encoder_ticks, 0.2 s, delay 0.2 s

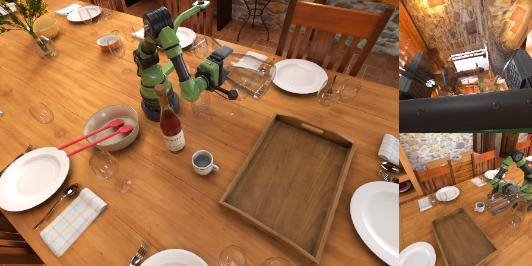R joints 19 38 113 -62 -119 -18, 297 82 1079, 10 100 0, -7 1 -100, 84. Camera 608 -468 1519, -39 47 -79, 82 56 -8
2262,2480,3339,1348,697,1842,84

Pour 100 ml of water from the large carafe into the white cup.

2264,2469,3340,1351,691,1824,74
